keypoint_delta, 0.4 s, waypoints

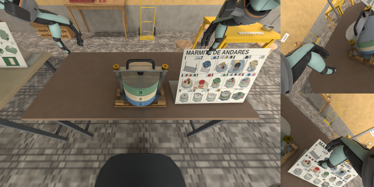R 240 179 330, 0 100 0, 9 0 100, 44, tips 13 11 104, 18 68 105, 3 68 105. L -239 178 332, 1 100 0, -41 0 -91, 44, tips 13 -11 104, 17 -67 105, 3 -67 105. Base. Head 0 43. Camera 507, 0 82 57, 100 0 0

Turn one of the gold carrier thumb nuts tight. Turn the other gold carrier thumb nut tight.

R532516496506501500491501501t500500500i500500500m500500500 L468516497493500497500501504t500501500i500500499 B500500500
